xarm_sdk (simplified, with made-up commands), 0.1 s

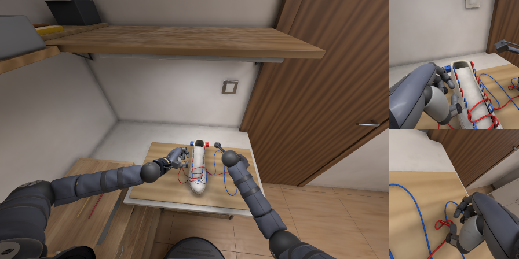R 522 -192 892, 0 0 -100, 61 -79 0, 5, tips 18 33 107, 18 62 108, 6 43 74, -10 40 66, -21 39 60. L 486 66 991, 20 -58 -79, -98 -4 -21, 5, tips 17 -33 106, 18 -61 108, 6 -43 74, -10 -40 66, -22 -39 60. Base. Camera 131 6 1561, 71 6 -70, 8 -100 0
right.set_servo_cartesian([522.3, -192.2, 892.3, -179.8, 0.0, 37.9])
right.set_gripper_position(46)
right.move_thumb(17.7, 32.7, 106.6)
right.move_index(18.3, 62.4, 107.9)
right.move_middle(6.0, 43.4, 74.5)
right.move_ring(-9.9, 40.2, 66.1)
right.move_little(-21.4, 39.0, 59.7)
left.set_servo_cartesian([486.4, 65.8, 991.2, -165.1, -35.3, -96.1])
left.set_gripper_position(40)
left.move_thumb(17.1, -32.8, 106.1)
left.move_index(17.9, -61.3, 108.2)
left.move_middle(6.2, -43.3, 74.2)
left.move_ring(-9.9, -40.2, 66.1)
left.move_little(-21.5, -38.7, 59.6)
base.move(0.0, 0.0, 0.0)

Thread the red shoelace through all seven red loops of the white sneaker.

right.set_servo_cartesian([528.5, -184.6, 882.0, -179.8, -0.1, 37.9])
right.set_gripper_position(47)
right.move_thumb(17.6, 32.8, 106.7)
right.move_index(18.2, 61.7, 107.5)
right.move_middle(5.9, 43.5, 74.7)
right.move_ring(-10.0, 40.2, 65.9)
right.move_little(-21.1, 39.2, 59.7)
left.set_servo_cartesian([486.3, 65.7, 991.3, -165.1, -35.3, -96.1])
left.set_gripper_position(43)
left.move_thumb(17.2, -32.0, 106.3)
left.move_index(17.9, -61.1, 108.1)
left.move_middle(6.1, -43.4, 74.5)
left.move_ring(-9.9, -40.3, 66.3)
left.move_little(-21.1, -38.9, 59.0)
